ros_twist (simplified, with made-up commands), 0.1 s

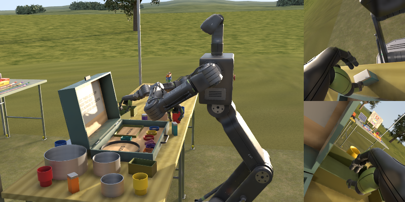R 654 -243 95, 36 -5 -93, 92 -15 36, 23, tips 15 28 124, 24 65 125, 6 66 125, -10 40 66, -21 39 60. L 266 -84 101, -1 -1 -100, 85 52 -1, 39, tips 15 -20 124, 24 -74 125, 7 -74 125, -10 -40 66, -22 -39 60. Base. Camera -69 1691 668, 25 -94 -24, -97 -26 -2

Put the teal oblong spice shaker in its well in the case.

right_twist: {linear: {x: 0.000, y: 0.000, z: 0.000}, angular: {x: 0.00, y: 0.00, z: 0.00}}
right_gripper: {position: 0.022}
right_thumb: {thumb_x: 0.000, thumb_y: 0.000, thumb_z: 0.000}
right_index: {index_x: 0.000, index_y: 0.000, index_z: 0.000}
right_middle: {middle_x: 0.000, middle_y: 0.000, middle_z: 0.000}
right_ring: {ring_x: 0.000, ring_y: 0.000, ring_z: 0.000}
right_little: {little_x: 0.000, little_y: 0.000, little_z: 0.000}
left_twist: {linear: {x: 0.005, y: 0.004, z: -0.071}, angular: {x: 0.00, y: 0.00, z: 0.00}}
left_gripper: {position: 0.039}
left_thumb: {thumb_x: 0.000, thumb_y: 0.000, thumb_z: 0.000}
left_index: {index_x: 0.000, index_y: 0.000, index_z: 0.000}
left_middle: {middle_x: 0.000, middle_y: 0.000, middle_z: 0.000}
left_ring: {ring_x: 0.000, ring_y: 0.000, ring_z: 0.000}
left_little: {little_x: 0.000, little_y: 0.000, little_z: 0.000}
cmd_vel: {linear: {x: 0.000, y: 0.000}, angular: {z: 0.00}}
